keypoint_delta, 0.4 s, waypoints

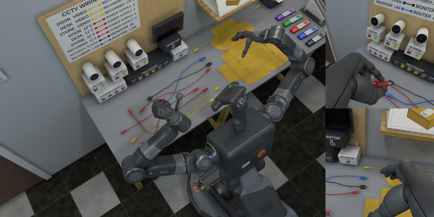R 372 1189 964, -45 88 -15, -33 0 94, 96, tips 15 -12 123, 21 106 124, 4 106 125, -13 107 122, -28 104 102. L -33 1165 626, 14 71 69, 98 0 -20, 1, tips 15 -36 124, 17 -58 125, 6 -45 62, -10 -43 56, -22 -42 51. Base. Camera 2246, -3 89 45, 100 3 0

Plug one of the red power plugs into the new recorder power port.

R500500501500500499500501499 L491563548450500510459500499t502487496i501513495m500500500r500500500l501500501 B500500500
